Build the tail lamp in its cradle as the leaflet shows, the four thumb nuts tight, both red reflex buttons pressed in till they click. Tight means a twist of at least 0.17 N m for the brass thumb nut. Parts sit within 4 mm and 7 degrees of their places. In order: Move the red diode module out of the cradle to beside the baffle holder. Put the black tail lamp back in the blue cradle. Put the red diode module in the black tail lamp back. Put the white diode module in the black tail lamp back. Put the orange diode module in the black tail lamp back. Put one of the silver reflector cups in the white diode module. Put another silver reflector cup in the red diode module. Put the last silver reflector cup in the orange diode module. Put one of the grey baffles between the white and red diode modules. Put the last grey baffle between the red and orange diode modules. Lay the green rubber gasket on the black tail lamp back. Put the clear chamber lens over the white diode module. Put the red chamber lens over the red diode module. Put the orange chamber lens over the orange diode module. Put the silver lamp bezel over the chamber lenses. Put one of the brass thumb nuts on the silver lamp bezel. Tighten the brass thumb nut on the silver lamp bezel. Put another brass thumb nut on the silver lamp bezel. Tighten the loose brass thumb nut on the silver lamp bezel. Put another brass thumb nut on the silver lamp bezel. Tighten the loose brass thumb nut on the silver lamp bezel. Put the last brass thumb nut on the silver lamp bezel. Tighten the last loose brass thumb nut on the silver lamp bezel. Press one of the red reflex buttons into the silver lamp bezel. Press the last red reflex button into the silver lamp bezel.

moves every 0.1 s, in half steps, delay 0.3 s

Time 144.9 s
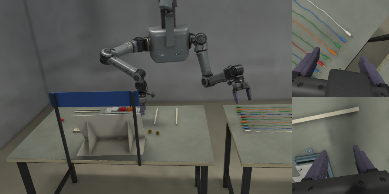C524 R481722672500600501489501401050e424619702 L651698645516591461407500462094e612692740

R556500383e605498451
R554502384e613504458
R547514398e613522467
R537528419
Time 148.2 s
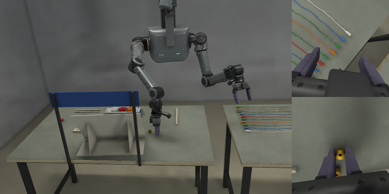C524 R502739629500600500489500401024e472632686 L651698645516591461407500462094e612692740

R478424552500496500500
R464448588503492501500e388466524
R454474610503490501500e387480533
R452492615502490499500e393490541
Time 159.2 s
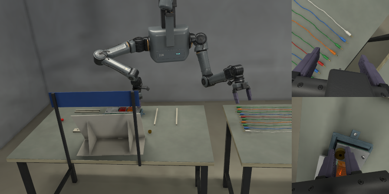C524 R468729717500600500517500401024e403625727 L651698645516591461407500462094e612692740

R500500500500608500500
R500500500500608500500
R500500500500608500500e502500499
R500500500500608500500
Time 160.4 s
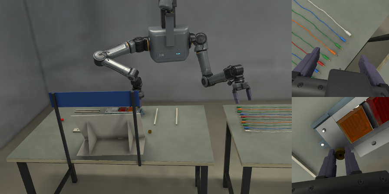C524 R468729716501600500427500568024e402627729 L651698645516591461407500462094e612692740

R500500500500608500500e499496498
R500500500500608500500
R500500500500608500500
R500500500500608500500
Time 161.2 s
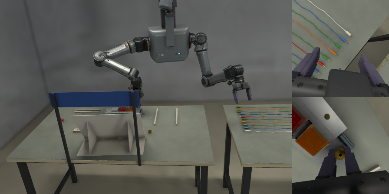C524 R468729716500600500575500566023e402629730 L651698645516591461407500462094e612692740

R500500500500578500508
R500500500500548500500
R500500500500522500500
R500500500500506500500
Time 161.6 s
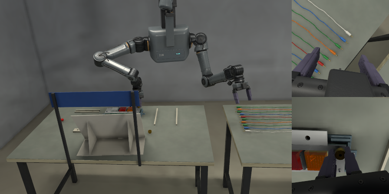C524 R468729716500600500600500494023e402629731 L651698645516591461407500462094e612692740

hold
hold
hold
hold
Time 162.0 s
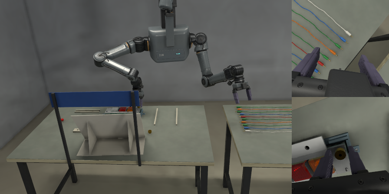C524 R468729716500600500598500478031e402629731 L651698645516591461407500462094e612692740

R500500500500474500500
R500500500500444500500
R500500500500418500500e502494495
R500500500500400500500
R500498500500394500500
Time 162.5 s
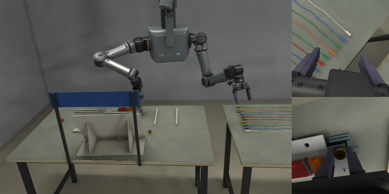C524 R468729716500600500600500499031e402629731 L651698645516591461407500462094e612692740

R501500502500392500500
R500500500500392500500e502494495
R500500500500392500500
R499500498500392500500
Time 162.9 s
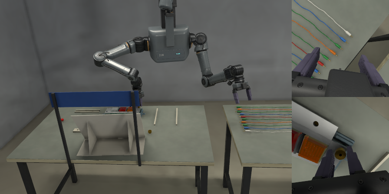C524 R468729717500600500571500571031e402629730 L651698645516591461407500462094e612692740

R500500500500392500500
R500500500500392500500e498494496
R500500500500392500500
R500500500500392500500
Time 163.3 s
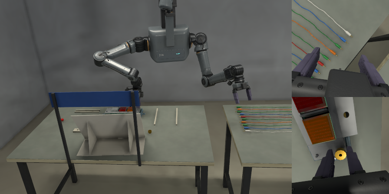C524 R468729716500600501495499600031e402628730 L651698645516591461407500462094e612692740

R500500500499392498500
R500500500499392498500e500494500
R498500501500392500500
R500500500500392500500
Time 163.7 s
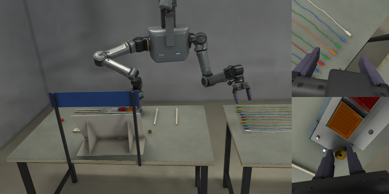C524 R468729716500600500423500564031e402627729 L651698645516591461407500462094e612692740

R500500500500392500500
R500500500500392500500e501492493
R500500500499392498500
R502500499499392498500
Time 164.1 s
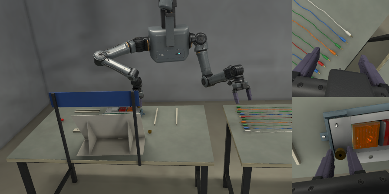C524 R468729716500600501401500486031e402627729 L651698645516591461407500462094e612692740

R501500502500392500500
R500500500500392500500e502494495
R500500500500392500500
R499498498500392500500
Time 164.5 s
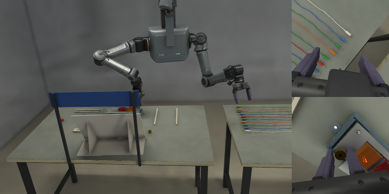C524 R468729717500600500444500417031e403626728 L651698645516591461407500462094e612692740

R500500500500392500500
R500500500500392500500e500494496
R500500500500398500485
R500500500500424500500
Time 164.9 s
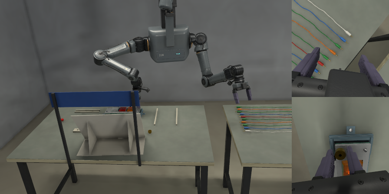C524 R468729716500600500523500403031e403625727 L651698645516591461407500462094e612692740

R499500503500456500500
R500500500500504500500
R500500500500546500500e499496498
R500500500500578500500
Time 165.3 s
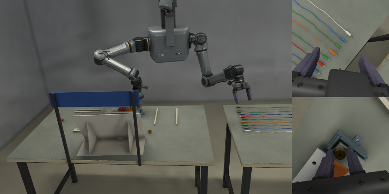C524 R468729717500600500573500432031e403624727 L651698645516591461407500462094e612692740

R500500500500600500500
R500500500500608500500
R500500500500608500493
R500500500500608500500e498500501
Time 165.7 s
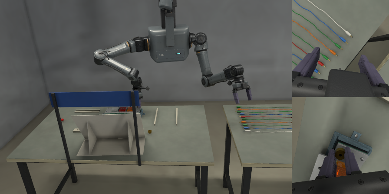C524 R468729716500600500527500404023e403625727 L651698645516591461407500462094e612692740

R500500500500608500500
R500500500500608500500
R500500500500608500500
R500500500500608500500e501502502
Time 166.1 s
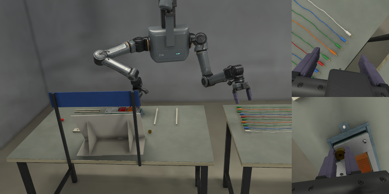C524 R468729716500600500447500415023e403626728 L651698645516591461407500462094e612692740

R500500500500608500500
R500500500500608500500
R500500500500608500500e500500500
R500500500500608500500
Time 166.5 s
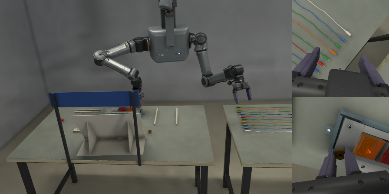C524 R468729716500600500402500482023e402626729 L651698645516591461407500462094e612692740

R500500500500608500500
R500500500500608500500
R500500500500608500500
R500500500500608500500e502500499
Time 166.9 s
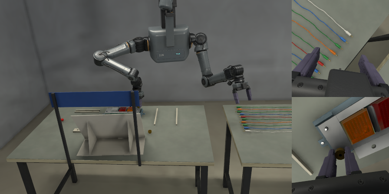C524 R468729716500600500421500561023e402627729 L651698645516591461407500462094e612692740

R500500500502608499500
R500500500502608499500
R500500500501608502500
R500500500501608502500e501504497
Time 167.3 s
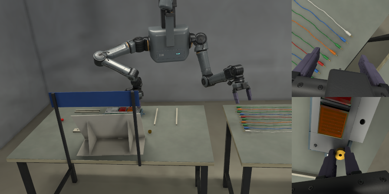C524 R468729716500600500491500600023e402628730 L651698645516591461407500462094e612692740

R500500500500608500500
R500500500500610500500
R500500500500608500500e499496498
R500500500500608500500
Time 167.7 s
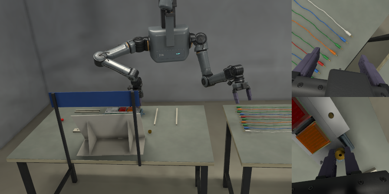C524 R468729716500600500568500574023e402629730 L651698645516591461407500462094e612692740

R500500500500604500515
R500500500500578500508
R500500500500548500500
R500500500500522500500
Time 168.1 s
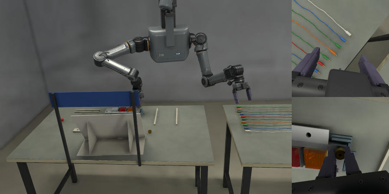C524 R468729716500600500600500500023e402629730 L651698645516591461407500462094e612692740

R500500500500506500500
hold
hold
hold
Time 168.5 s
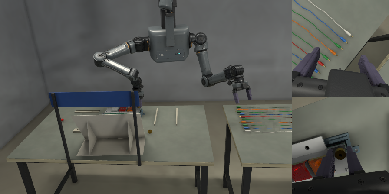C524 R468729716500600500598500478031e402629731 L651698645516591461407500462094e612692740

hold
R500500500500474500500
R500500500500446500500
R500500500500422500500
R500500500500404500500e502494495
R500500500500398500500
R500500500500396500500
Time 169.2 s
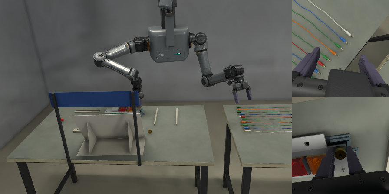C524 R468729716500600500600500506031e402630731 L651698645516591461407500462094e612692740

R501500502500396500500
R500500500500396500500e500494496
R500500500500396500500
R501500497500396500500
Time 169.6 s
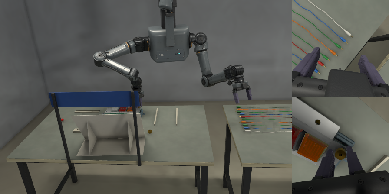C524 R468729717500600500566500575031e402629730 L651698645516591461407500462094e612692740

R500500500500396500500
R500500500500396500500e500494496
R500500500500396500500
R500500500500396500500
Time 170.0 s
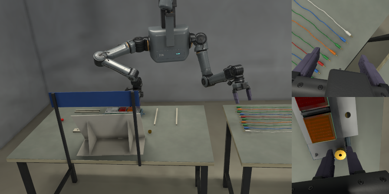C524 R468729716500600500492500600031e402628729 L651698645516591461407500462094e612692740

R498500501500396500500
R500500500499396498500e498492501
R500500500499396498500
R500500500500396500500
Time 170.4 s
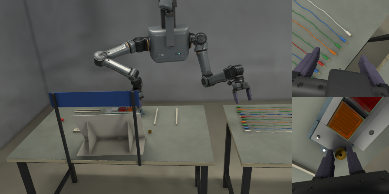C524 R468729716500600500423500563031e402628729 L651698645516591461407500462094e612692740

R500500500500396500500
R500500500500396500500e502494495
R500500500500396500500
R500498500500396500500
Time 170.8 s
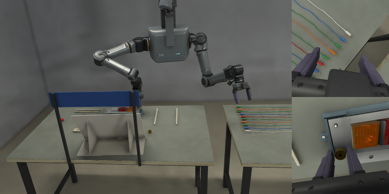C524 R468729717500600500401500488031e402627729 L651698645516591461407500462094e612692740

R500500500500396500500
R500500500500396500500e501496497
R500500500500396500500
R500500500499396498500
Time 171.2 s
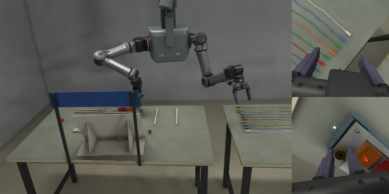C524 R468729717500600500439500420031e403626728 L651698645516591461407500462094e612692740

R500500500502396499500e500494496
R500500500500400500485
R501500497500424500500
R501500502500458500500
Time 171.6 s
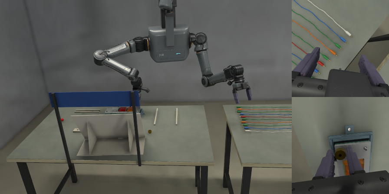C524 R468729717500600500515500401031e403625727 L651698645516591461407500462094e612692740

R500500500500504500500
R500500500500546500500e499496498
R500500500500578500500
R500500500500596500500
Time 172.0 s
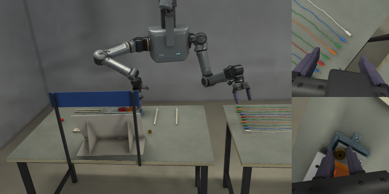C524 R468729717500600500557500418024e403625727 L651698645516591461407500462094e612692740

R500500500500602500500
R500500500500604500504
R500500500500604500500e500500500
R500500500500604500500
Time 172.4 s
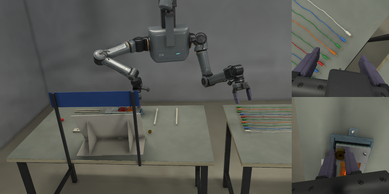C524 R468729716500600500499500400023e403625728 L651698645516591461407500462094e612692740

R500500500500604500500
R500500500500604500500
R500500500500604500500
R501500502500604500500e502500499
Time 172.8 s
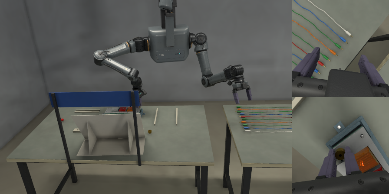C524 R468729716500600500427500431023e402626728 L651698645516591461407500462094e612692740

R501500502500604500500
R500500500502604499500
R500500500502606499500
R500500500500604500500e502500499
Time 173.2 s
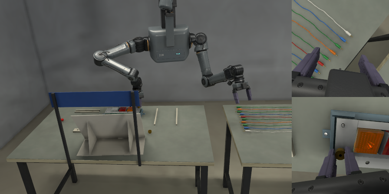C524 R468729716500600500400500504023e402627729 L651698645516591461407500462094e612692740

R500500500501604502500
R500500500501604502500
R500500500500604500500
R500500500500604500500
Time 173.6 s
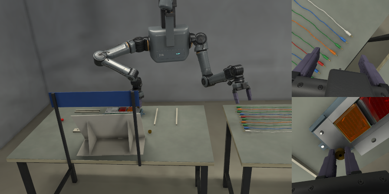C524 R468729716500600500434500575023e402627729 L651698645516591461407500462094e612692740

R500500500500604500500e502500499
R500500500500604500500
R500500500500604500500
R500500500500606500500
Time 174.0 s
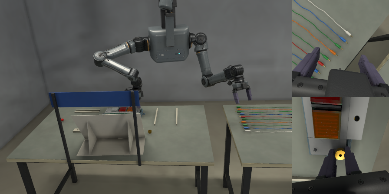C524 R468729717500600500508500600023e402628730 L651698645516591461407500462094e612692740

R500500500500606500500
R500500500500604500500e501498497
R500500500500604500500
R500500500502600499515
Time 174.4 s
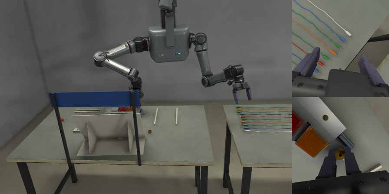C524 R468729717500600500578500563023e402629731 L651698645516591461407500462094e612692740

R500500500502574499508
R500500500500546500500
R500500500500522500500
hold
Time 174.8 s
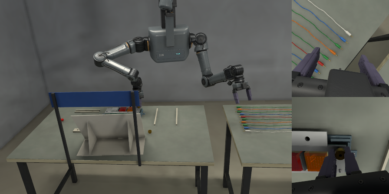C524 R468729717500600501600500493023e402630731 L651698645516591461407500462094e612692740

hold
hold
hold
R500500500500474500500
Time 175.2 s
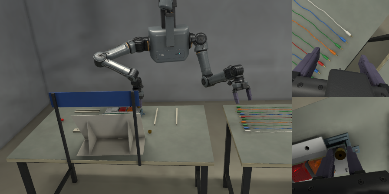C524 R468729717500600500598500478031e402630731 L651698645516591461407500462094e612692740

R500500500500446500500
R500500500500420500500e502494495
R500500500500402500500
R499500498500396500500
R500500500500396500500
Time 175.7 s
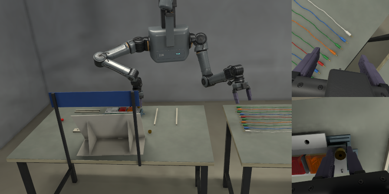C524 R468729717500600501599500516031e402629730 L651698645516591461407500462094e612692740

R500500500499396498500e501492497
R500500500499394498500
R500500500500394500500
R501500502500394500500
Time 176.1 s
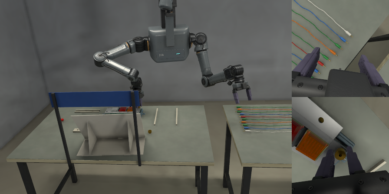C524 R468729716500600501557499582031e402628730 L651698645516591461407500462094e612692740

R500500500500394500500
R498500501500396500500e502494495
R500500500500396500500
R500500500499394498500
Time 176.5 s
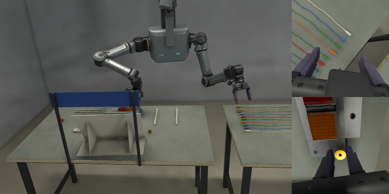C524 R468729716500600501479499598031e402628729 L651698645516591461407500462094e612692740

R500500500499394498500
R500500500500394500500e500496496
R500500500500394500500
R499500498499396498500
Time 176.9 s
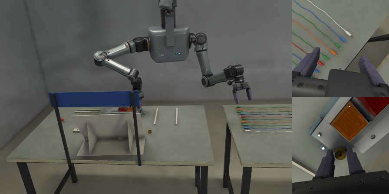C524 R468729717500600501415500553031e402627729 L651698645516591461407500462094e612692740

R500500500499396498500e501492497
R500500500500394500500
R500498500498394501500
R500500500500396500500
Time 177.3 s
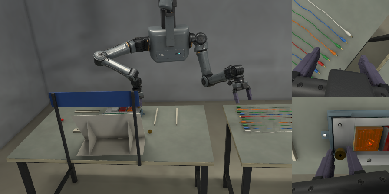C524 R468729717500600501403501475031e402626728 L651698645516591461407500462094e612692740

R500500500500396500500
R500500500499394498500e501490497
R500500500500394500500
R500500500500394500500
